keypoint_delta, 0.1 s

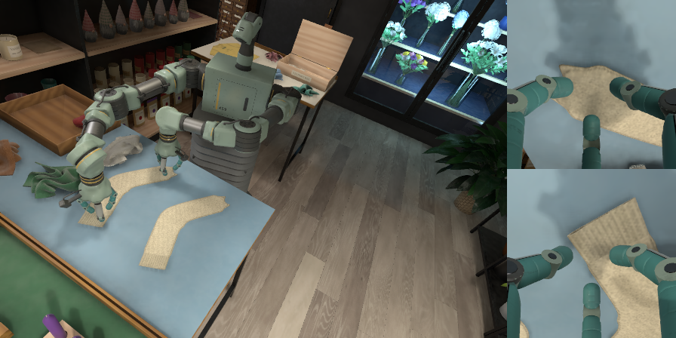R -335 809 582, 0 100 0, -44 0 90, 40, tips 0 -28 147, 24 14 147, -24 14 147. L -175 807 828, 0 100 0, -12 0 -99, 40, tips 0 28 147, 24 -14 147, -24 -14 147. Base. Camera 857, 14 66 74, 98 -21 0

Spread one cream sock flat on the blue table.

R501505499502500496498500504t500500500i500500500m500500500 L502505499500501504499501495t500500500i500500500m500500500 B500500500
